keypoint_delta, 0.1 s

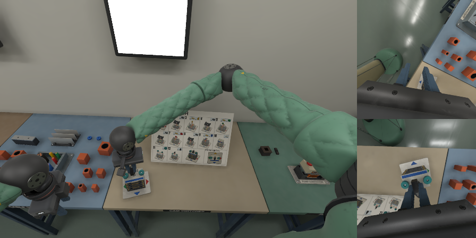R -167 651 360, 0 100 0, -97 0 -25, 13. L -341 579 189, 0 100 0, -25 0 97, 33. Base. Camera 1681, 4 69 73, 100 -5 0

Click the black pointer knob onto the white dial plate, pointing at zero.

R500504500487500498511500504 L500500500 B500500500
